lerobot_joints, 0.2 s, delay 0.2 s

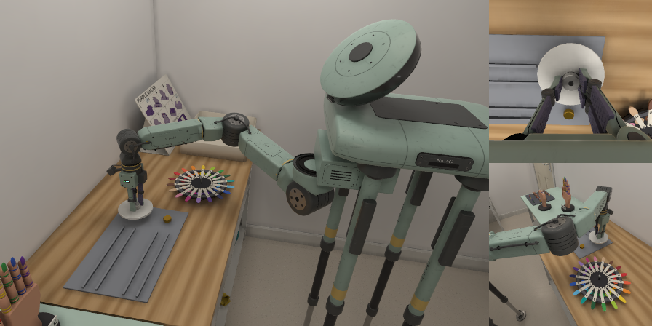R joints 46 103 -95 80 -76 87 34, 818 -60 63, 0 0 -100, -2 -100 0, 28. Torso joints 618. Base. Camera 358 928 853, 7 -86 -50, -99 -12 7
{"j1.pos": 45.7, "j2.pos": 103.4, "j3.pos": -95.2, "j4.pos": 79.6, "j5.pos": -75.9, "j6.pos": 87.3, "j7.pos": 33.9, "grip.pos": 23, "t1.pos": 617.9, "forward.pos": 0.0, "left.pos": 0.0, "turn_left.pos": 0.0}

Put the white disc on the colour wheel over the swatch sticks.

{"j1.pos": 58.7, "j2.pos": 107.5, "j3.pos": -90.6, "j4.pos": 88.8, "j5.pos": -72.6, "j6.pos": 89.7, "j7.pos": 30.9, "grip.pos": 19, "t1.pos": 617.9, "forward.pos": -0.1, "left.pos": -0.2, "turn_left.pos": 0.0}
